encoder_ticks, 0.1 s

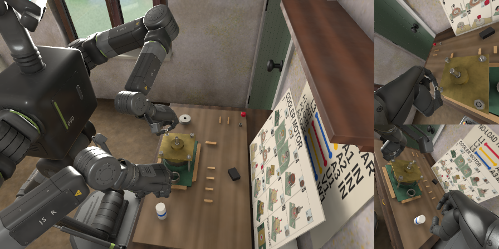R joints 119 71 -109 129 85 -56 27, 394 -215 164, 0 0 -100, 82 58 -1, 9, tips 17 30 106, 18 65 108, 6 43 74, -10 40 66, -21 39 59. L joints 113 9 -109 117 88 -102 146, 359 54 111, -9 9 -99, -71 -71 0, 2, tips 18 -34 106, 19 -58 108, 6 -45 63, -10 -43 56, -22 -42 51. Torso joints 290. Base. Camera 546 -530 744, -13 70 -70, 99 15 -3
3401,2858,810,3521,3013,1411,2350,9,17,30,106,18,65,108,6,43,74,-10,40,66,-21,39,59,3337,2145,807,3374,3050,884,3711,2,18,-34,106,19,-58,108,6,-45,63,-10,-43,56,-22,-42,51,290,0,0,2048

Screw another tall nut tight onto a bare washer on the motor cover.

3401,2858,810,3521,3013,1411,2350,9,17,30,106,18,65,108,6,43,74,-10,40,65,-21,39,59,3331,2145,801,3376,3043,888,3715,0,18,-40,104,20,-50,104,6,-44,63,-10,-43,55,-22,-42,51,290,0,0,2048
